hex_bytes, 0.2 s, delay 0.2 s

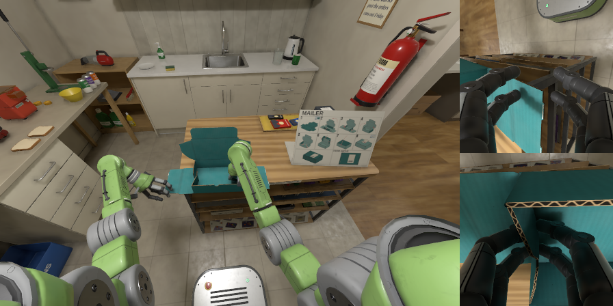R 39 673 439, 0 98 22, -100 1 -4, 0, tips 19 -8 145, 18 6 145, -18 7 145, -18 -8 147. L -314 687 350, 64 76 -10, -77 64 -3, 41, tips 18 29 146, 18 -28 147, -18 -29 147, -18 28 146. Base. Head -6 48. Camera 1553, 0 74 67, 100 0 0

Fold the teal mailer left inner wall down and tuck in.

800800800800800800FFF8008008008008008008008008008008008007FD72B79B7EF801801AB1800800800800800800800800800800800800800800800800800
